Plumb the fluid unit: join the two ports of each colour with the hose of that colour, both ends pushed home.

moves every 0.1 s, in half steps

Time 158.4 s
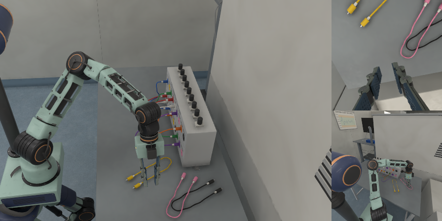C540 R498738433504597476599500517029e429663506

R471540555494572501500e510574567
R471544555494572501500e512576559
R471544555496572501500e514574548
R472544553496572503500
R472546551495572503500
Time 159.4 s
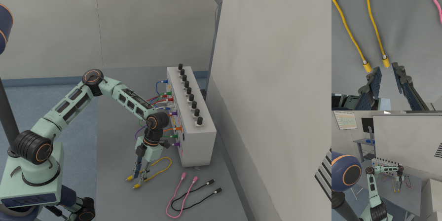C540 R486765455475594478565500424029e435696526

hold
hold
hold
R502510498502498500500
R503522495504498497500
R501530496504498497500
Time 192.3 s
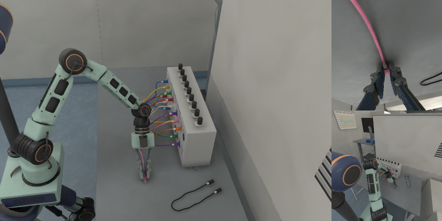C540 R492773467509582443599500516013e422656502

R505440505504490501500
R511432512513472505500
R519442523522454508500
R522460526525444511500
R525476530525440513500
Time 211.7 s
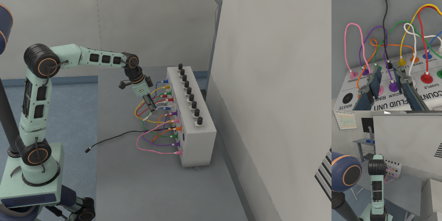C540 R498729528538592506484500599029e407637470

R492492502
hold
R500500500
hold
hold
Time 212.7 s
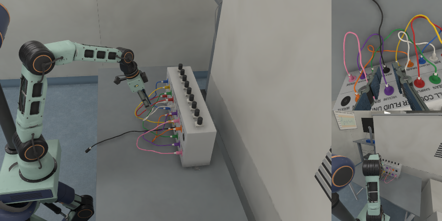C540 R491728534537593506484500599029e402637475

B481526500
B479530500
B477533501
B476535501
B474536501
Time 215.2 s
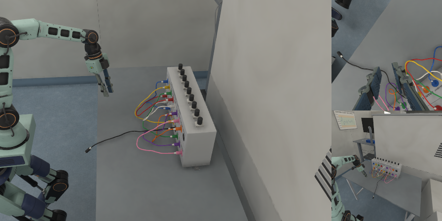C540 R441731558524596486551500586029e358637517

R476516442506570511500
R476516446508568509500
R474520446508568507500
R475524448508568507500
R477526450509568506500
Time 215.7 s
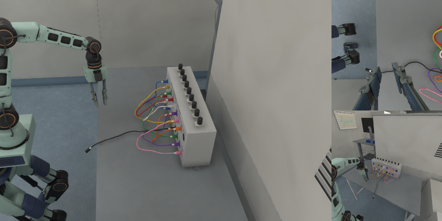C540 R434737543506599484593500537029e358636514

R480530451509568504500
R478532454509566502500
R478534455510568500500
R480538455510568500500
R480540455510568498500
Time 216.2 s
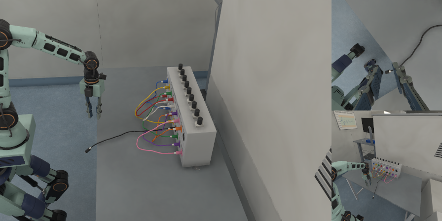C540 R428747530498600493596500473029e356636510

R481540457509568496500
R481540457509568494500
R480540455509568494500
R480540455507568492500
R481542457507566492500
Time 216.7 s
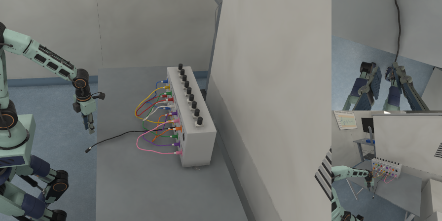C540 R423757519501600501566500425029e353635506

R484552462505560493500
R487560468503548493500
R492560481501528496500
R496550491500512498500
R499528496500504500500
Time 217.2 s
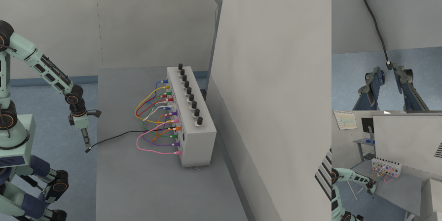C540 R420772512507600503534500406029e357636507

hold
R500500500
hold
hold
hold
R501516494500500498500
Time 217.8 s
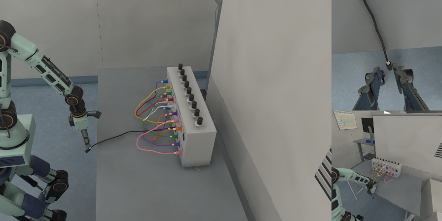C540 R421773512507600503534500406029e359636508

R502532489499498496500
R502540491
R500538498
R500528500
R500516500
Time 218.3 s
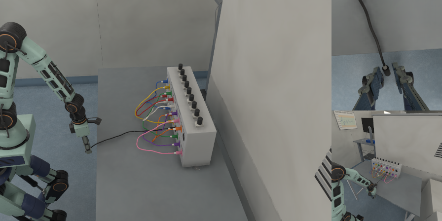C540 R421782511508600503534500406029e367638510

R500508500
hold
hold
R500498500500500500479
hold
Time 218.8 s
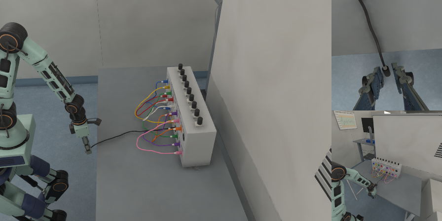C540 R421783511508600503535500406023e368639510

R500500500
hold
hold
hold
hold
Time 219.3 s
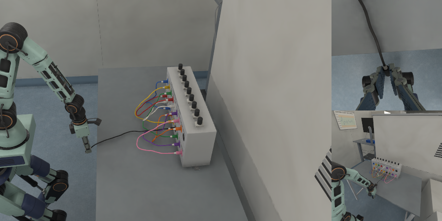C540 R421783511508600503535500406014e368639510

hold
R502468500500498500500
R510436498498492502500
R527420494497472505500
R547422488496450509500
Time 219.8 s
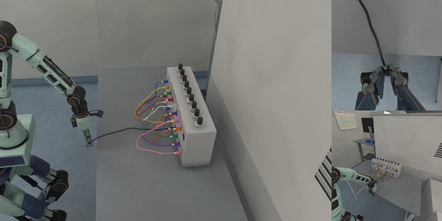C540 R425769510506600502548499412014e360636508

R560432485494438511500
R566446484492432510500
R566454484489430508500
R566456484489430506500
R566456482489432504500
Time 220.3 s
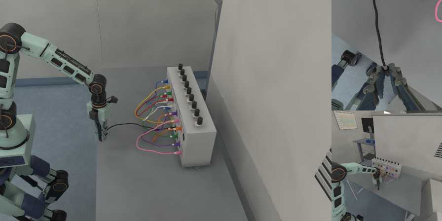C540 R442755505498600495591500458014e368638509

R566456484489432504500
R566456484486432503500
R568458484485432499500
R568464484485432497500
R570468483485432497500
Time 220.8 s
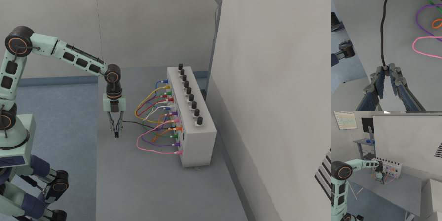C540 R461743501504598482598500521014e376642510

R572472481485432495500
R574476483486432491500
R574480483485432489500
R576484482485432487500
R578490482487434484500
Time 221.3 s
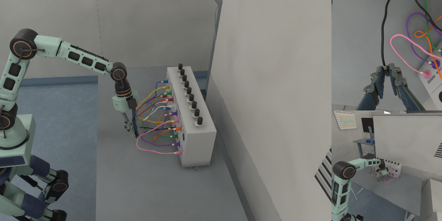C540 R481738496526594477566500575014e380643509

R578492484488434482500
R578494484492434479500
R578494484494434479500
R582496483496432478500
R583496485498436480500
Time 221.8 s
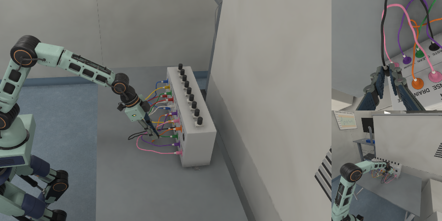C540 R503737492551586495509500600014e384645499

R583498489500448482500
R581500495501462485500
R570504502502478491500
R554506505503490495500
R530504506
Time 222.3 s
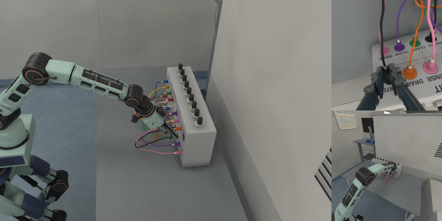C540 R521737491557581510484499599014e396655486

hold
hold
R500500500
hold
R506500499
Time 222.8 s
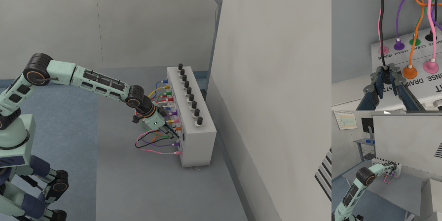C540 R522738491558581510484499599014e397656486

R512500498
R514500499
R515502501
R519498502
R521500504500500498500
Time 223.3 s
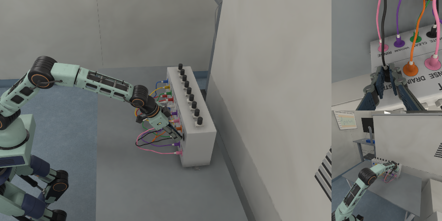C540 R525738491557582510484499599014e400659486

R525498503499502494500
R534498505500502492500
R542496506502500489500
R548496506501500487500
R548496506
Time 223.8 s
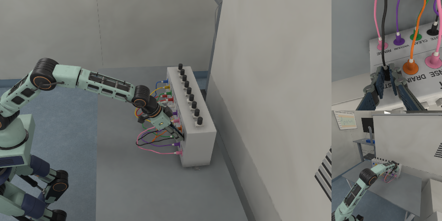C540 R527738491557581510484499599014e402661487

R540496506
R527496503500500492500
R512498500499500496500
R502498500
R496498499500500498500
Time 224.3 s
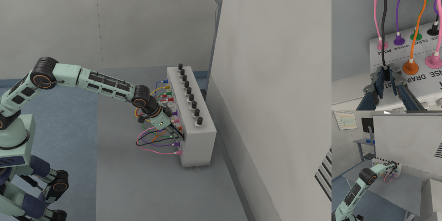C540 R527738492558581509484500599014e401660487

R496498499500500500500
hold
hold
R498498498500500500515
hold
hold
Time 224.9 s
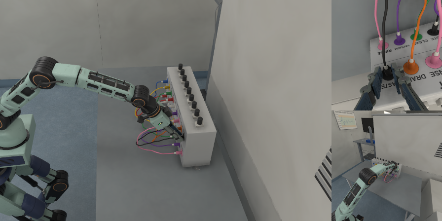C540 R527737491558581509484500599029e401660487

R496498501
R480476500500500502500
R457450501499500504540
R431432510498500509540
R413432524497500517540
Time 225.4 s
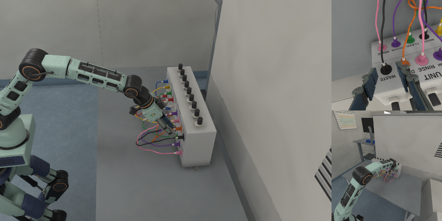C540 R516726493554584509484500599053e393653488

R404438538497500523540
R400446548496500527540
R398452550496500529540
R398452550494500532540
R400450549494500532536
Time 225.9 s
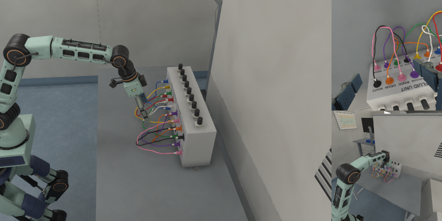C540 R488712505532595505485500599123e379643496

R406454548496500529500
R424464538497500523500
R446474528497498517500
R471486516498498511500
hold
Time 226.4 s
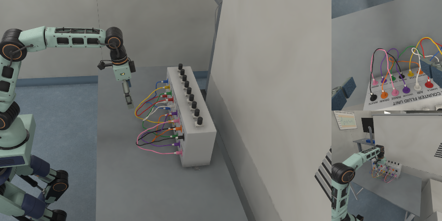C540 R473704513518598502484501599138e374640500

hold
hold
hold
hold
hold
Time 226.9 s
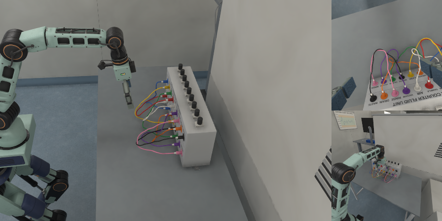C540 R473704513517598502484500599138e374641500

hold
hold
hold
hold
hold
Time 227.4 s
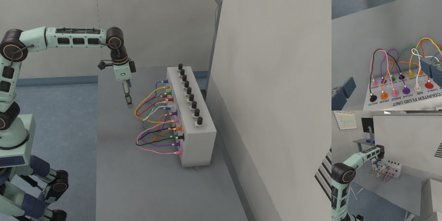C540 R473704513517598502484500599138e374641500

done
